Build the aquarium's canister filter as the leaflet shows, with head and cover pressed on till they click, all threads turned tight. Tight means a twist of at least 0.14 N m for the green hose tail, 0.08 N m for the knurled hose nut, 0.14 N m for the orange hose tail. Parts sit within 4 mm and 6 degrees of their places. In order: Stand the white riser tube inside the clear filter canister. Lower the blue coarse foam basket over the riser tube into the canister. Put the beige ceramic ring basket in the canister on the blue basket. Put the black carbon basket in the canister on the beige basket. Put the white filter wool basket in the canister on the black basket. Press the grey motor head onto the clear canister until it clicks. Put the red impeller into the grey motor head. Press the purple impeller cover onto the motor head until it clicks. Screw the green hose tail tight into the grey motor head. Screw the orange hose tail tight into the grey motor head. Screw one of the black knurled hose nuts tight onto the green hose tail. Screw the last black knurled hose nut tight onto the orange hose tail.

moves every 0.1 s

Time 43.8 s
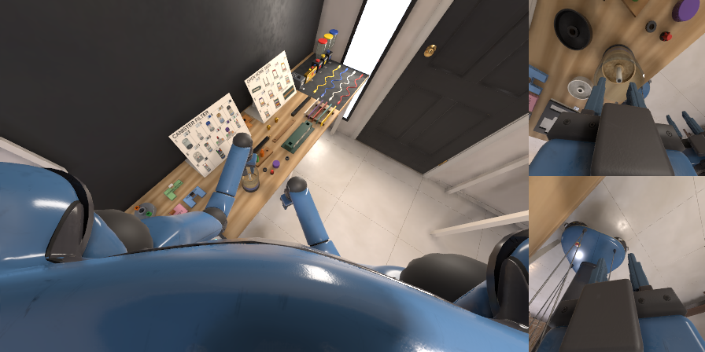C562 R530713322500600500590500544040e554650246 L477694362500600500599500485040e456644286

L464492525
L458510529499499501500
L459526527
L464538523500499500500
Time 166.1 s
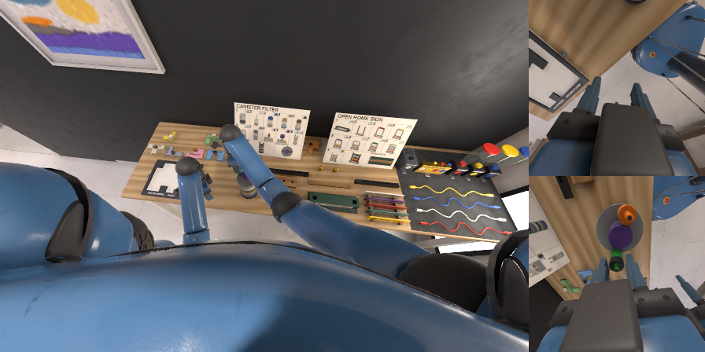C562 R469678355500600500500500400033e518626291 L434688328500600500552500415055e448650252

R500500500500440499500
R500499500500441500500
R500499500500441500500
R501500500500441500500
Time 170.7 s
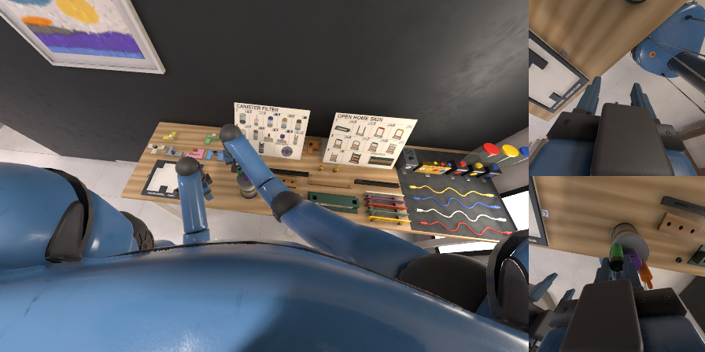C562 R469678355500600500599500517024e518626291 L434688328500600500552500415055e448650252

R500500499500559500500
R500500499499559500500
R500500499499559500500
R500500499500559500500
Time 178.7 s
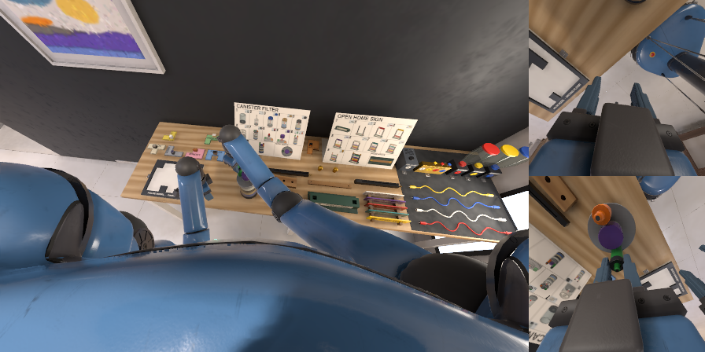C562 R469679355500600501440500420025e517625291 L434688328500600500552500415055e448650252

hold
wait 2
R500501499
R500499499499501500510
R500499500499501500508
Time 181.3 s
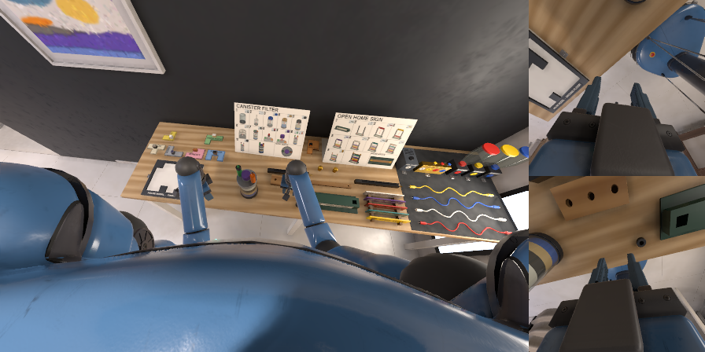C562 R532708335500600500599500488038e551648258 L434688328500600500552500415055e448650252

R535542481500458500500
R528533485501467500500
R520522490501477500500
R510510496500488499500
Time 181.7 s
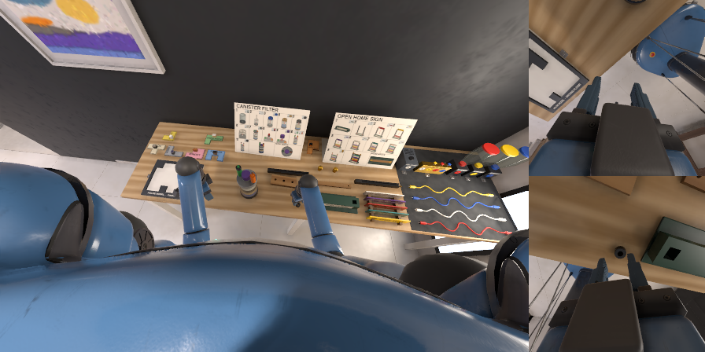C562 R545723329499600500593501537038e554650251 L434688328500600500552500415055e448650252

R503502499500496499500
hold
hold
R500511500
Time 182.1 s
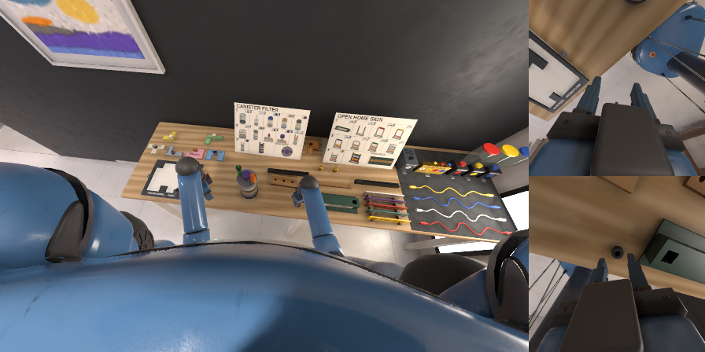C562 R546724329500600500591500541038e554650250 L434688328500600500552500415055e449650252

R500522500
R500524500
R500520500
R500511500
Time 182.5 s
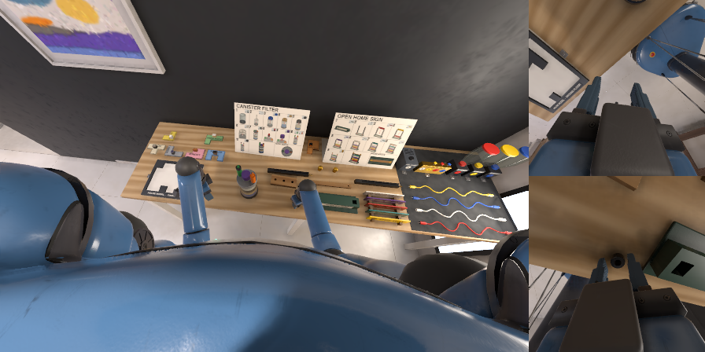C562 R546733329500600500591500540038e554649253 L434688328500600500552500415055e448650252

R500503500
hold
R500500500500500500483
hold
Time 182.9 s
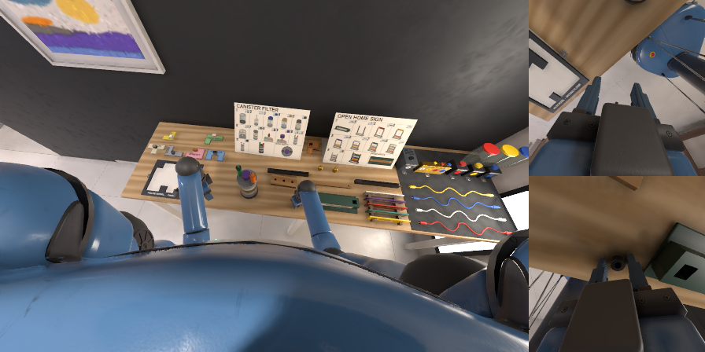C562 R546734329500600500591500540038e554649254 L434688328500600500552500415055e448650252

hold
hold
hold
hold
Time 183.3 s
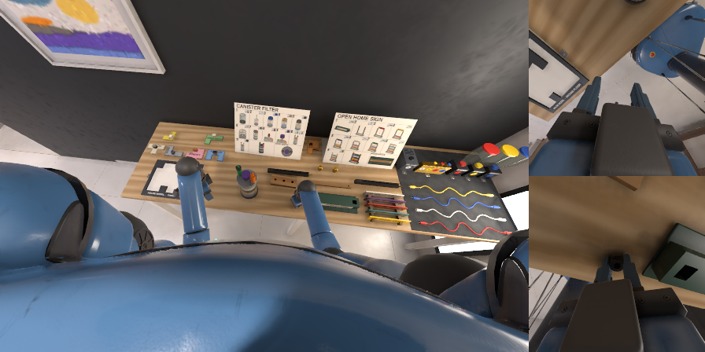C562 R546734329500600500591500540024e554649254 L434688328500600500552500415055e448650252

hold
hold
R500490500500493500496
R499478501500484500500
R496465505500472500500
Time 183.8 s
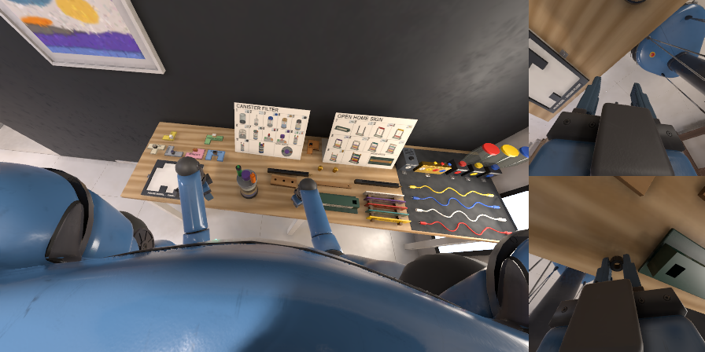C562 R545728329500600500583500555024e554649252 L434688328500600500552500415055e448650252

R492455510500461500500
R487451515500455500500
R482452518499453500500
R478454521499452500500
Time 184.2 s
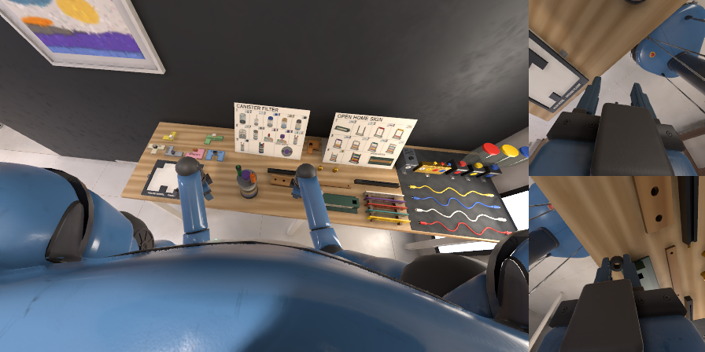C562 R540709335500600500538500592024e553649256 L434688328500600500552500415055e448650252

R476456523500452500500
R473458524500452500500
R470460523500452500500
R466462522500451500500
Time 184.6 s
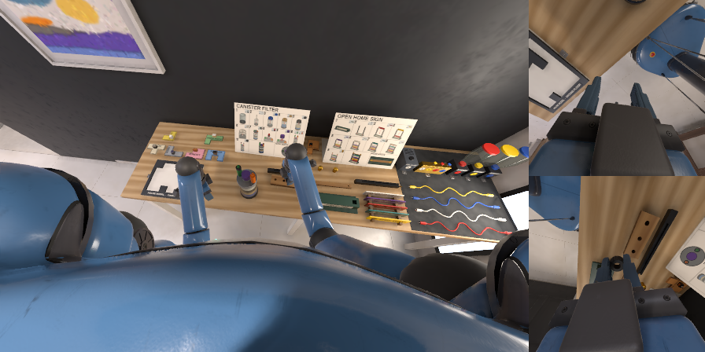C562 R528691345500600500467500594024e548646268 L434688328500600500552500415055e448650252

R463465520500451500500
R460468517500452500500
R457470513500452500500
R453475506500452500500
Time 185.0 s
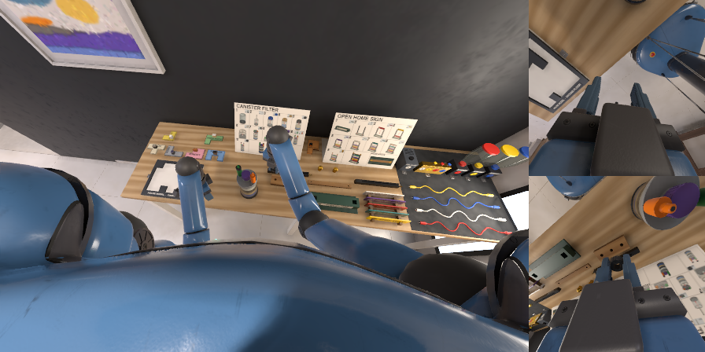C562 R508675353501600500408501539024e539640281 L434688328500600500552500415055e448650252

R451480499500453501500
R455487492500458501500
R461494486500464500500
R471498485500471500500
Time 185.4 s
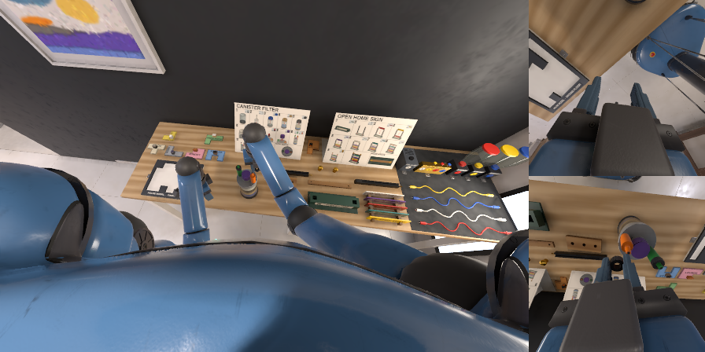C562 R490670349501600500402501479024e530636284 L434688328500600500552500415055e449650252

R481500487500479501500
R490501493500489501500
hold
hold
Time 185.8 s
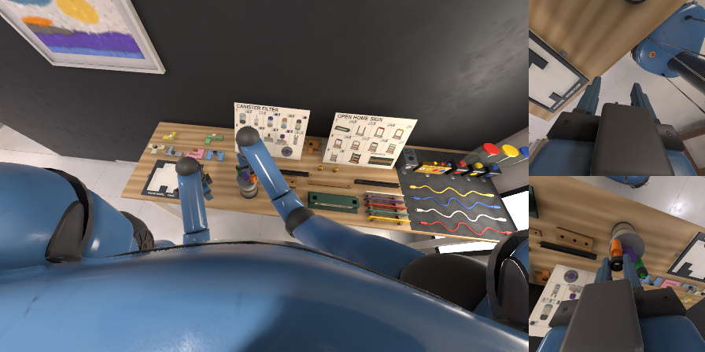C562 R486671346500600500406500465024e528636282 L434688328500600500552500415055e448650252

hold
hold
hold
R500504499
R500509499
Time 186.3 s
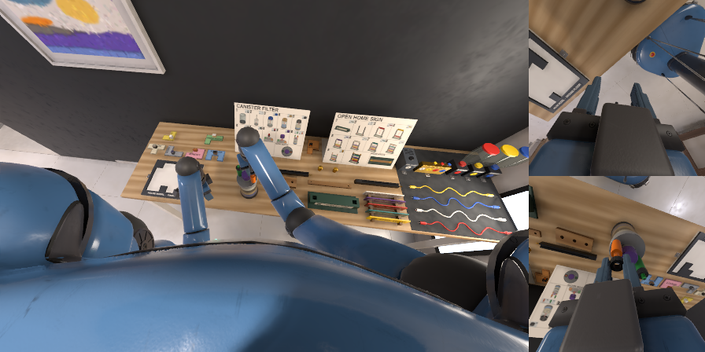C562 R486672346500600500406500466024e528636282 L434688328500600500552500415055e448650252

R500511500
R500510500
R500510500500499500500
R500509500
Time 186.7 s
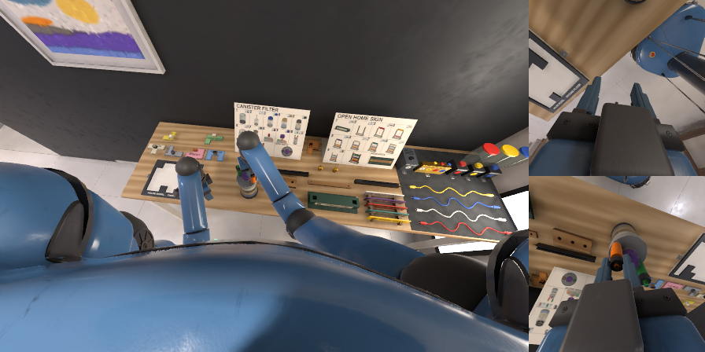C562 R486677346500600500406500465024e529637281 L434688328500600500552500415055e448650252

R501505500
hold
hold
R500501500500525500500
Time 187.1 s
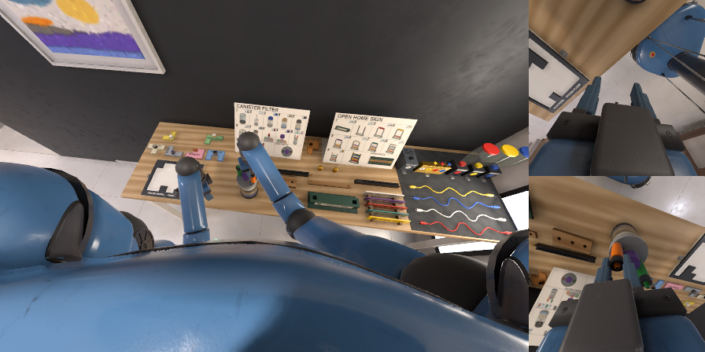C562 R486677346500600500405500469024e529637281 L434688328500600500552500415055e448650252

R500501500500550500500
R500501500500559500500
R500501500500560500500
R500501500500560500500
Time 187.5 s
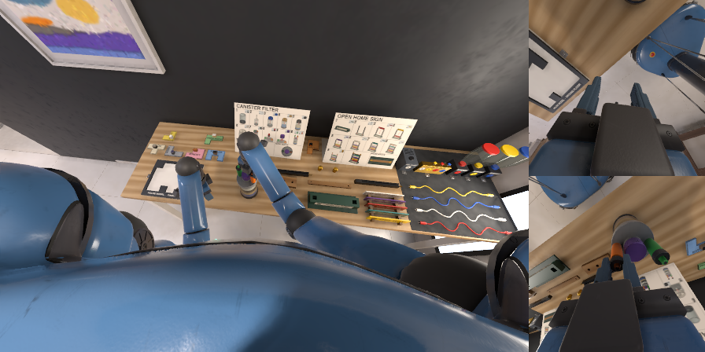C562 R486677346500600500416500554024e529637281 L434688328500600500552500415055e448650252

R500501500500560500500
R500501500500560500500
R501501500500560500500
R501501500500560500500
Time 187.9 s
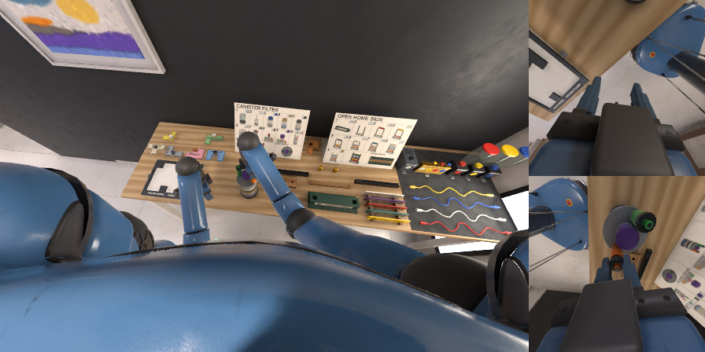C562 R486677346500600500478500598024e529637281 L434688328500600500552500415055e448650252

R501501500500560500500
R501501500500560500500
R501501500500560500500
R501501500500560500500
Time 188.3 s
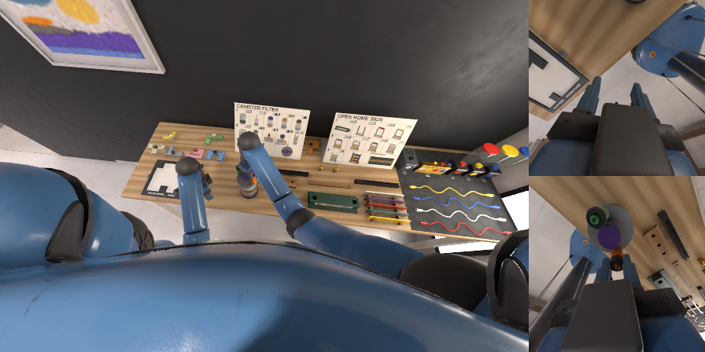C562 R486677346500600500571500571024e529637281 L434688328500600500552500415055e448650252

R501501500500560500500
R501501500500560500500
R501501500500560500500
R501501499500560499500
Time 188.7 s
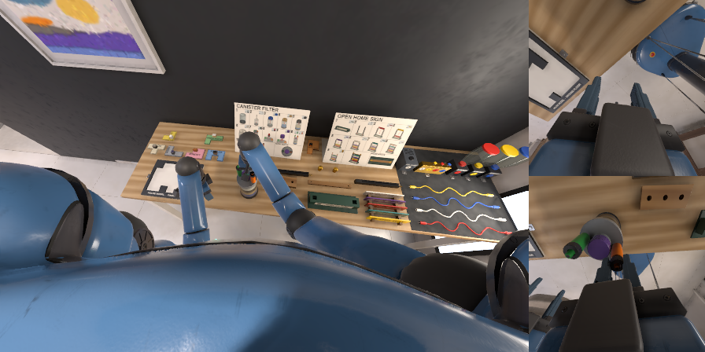C562 R486677346500600500599500489024e529637281 L434688328500600500552500415055e448650252

R501501499500560499500
R501501499500559500500
R501501499500559500500
R500501499499560500500
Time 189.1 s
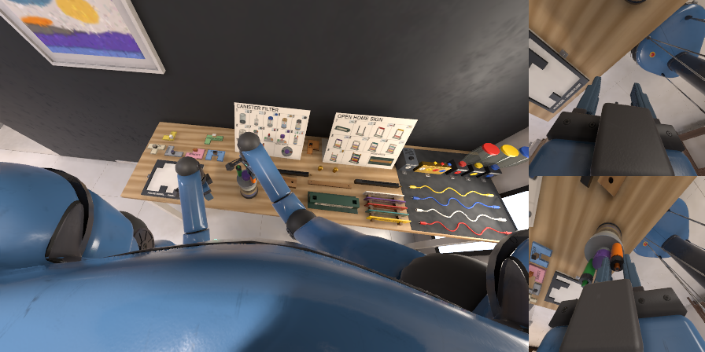C562 R486677346500600500553500415024e529637281 L434688328500600500552500415055e448650252

R500501499499560500500
R500501499500559500500
R500501499500559500500
R500501500500559500500
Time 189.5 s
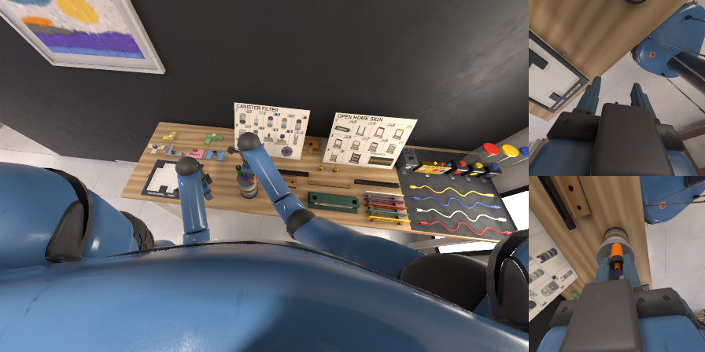C562 R486677346500600500466500406024e529637281 L434688328500600500552500415055e448650252

R500501500499555500510
R500500500499534500508
R500500499500512500500
R500500500
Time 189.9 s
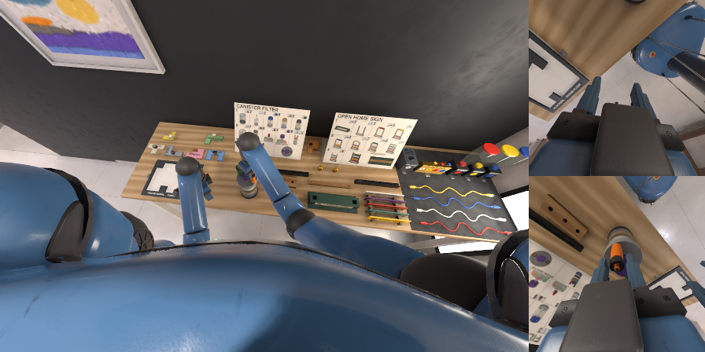C562 R486678346500600500431500428034e529637281 L434688328500600500552500415055e448650252

R500500500500496500500
R500499500500475500500
R500498500500453500500
R500499500500443500500
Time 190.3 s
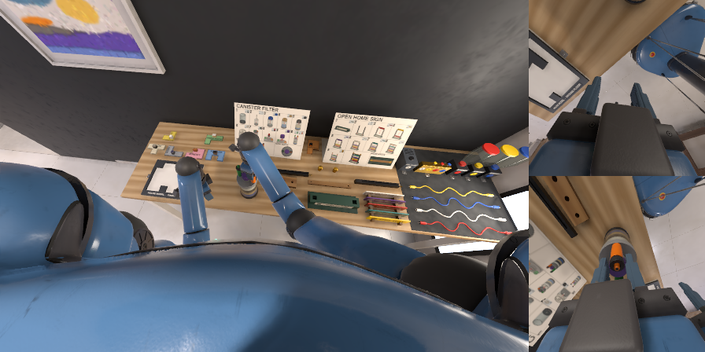C562 R486677346500600500472500404032e529637281 L434688328500600500552500415055e448650252

R500500500500441500500
R500500500500440500500
R500499500500441500500
R500499500500441500500
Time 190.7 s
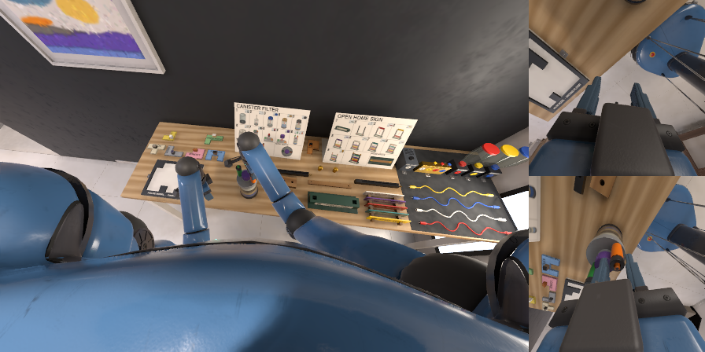C562 R486677346500600500557500418032e529637281 L434688328500600500552500415055e448650252

R500500500500441500500
R500500500500441500500
R500500500500441500500
R501500500500441500500
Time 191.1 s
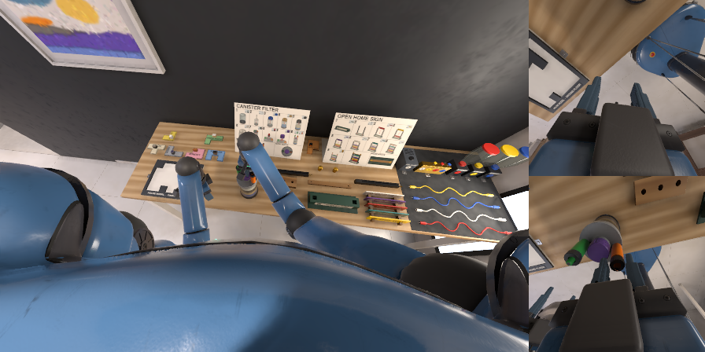C562 R486677346500600500600500494032e529637281 L434688328500600500552500415055e448650252

R501500499500441500500
R500500499500441500500
R500499500500441500500
R500499500500440500500
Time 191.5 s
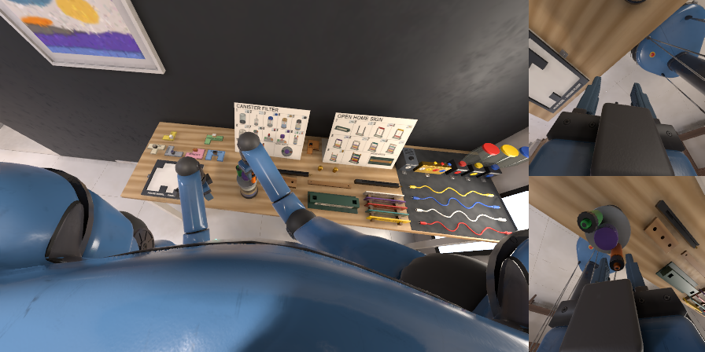C562 R486677346500600500575500566032e529637281 L434688328500600500552500415055e448650252

R500500500500440500500
R500500500500441500500
R500500500500441500500
R500500500500441500500
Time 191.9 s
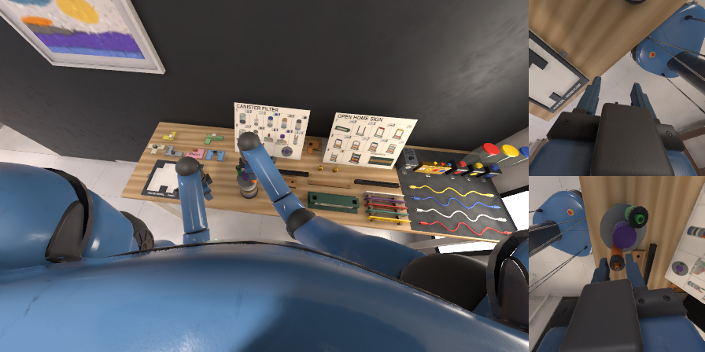C562 R486677346500600500495500600032e529637281 L434688328500600500552500415055e448650252

R500500500500441500500
R500499500500441500500
R500499500500441500500
R500500500500441500500
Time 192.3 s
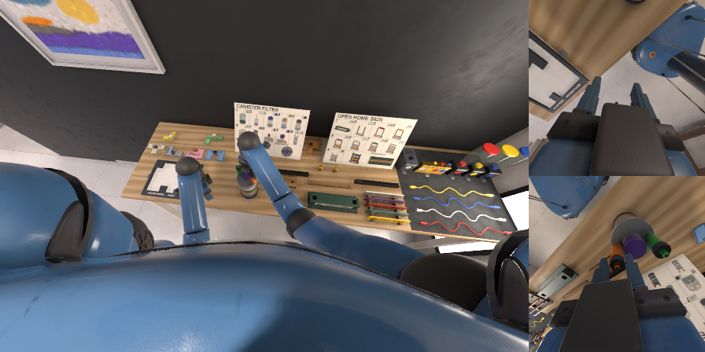C562 R486677346500600499413500549032e529637281 L434688328500600500552500415055e448650252

R500500499500441500500
R500500499500441500500
R500500500500445500489
R500500500500465501500
